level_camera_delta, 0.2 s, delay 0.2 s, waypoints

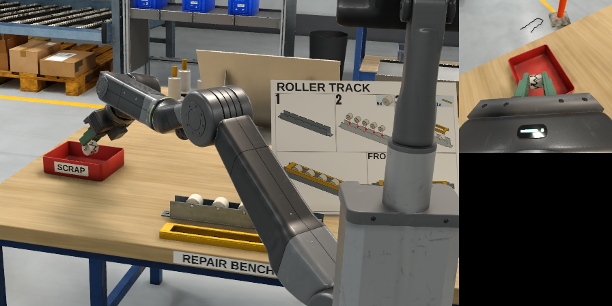R -317 581 1731, -59 66 47, 62 0 79, 26. Base. Camera 1520, 1 33 94, 100 -3 0

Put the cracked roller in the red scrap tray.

R494526503500500500474 B500500500
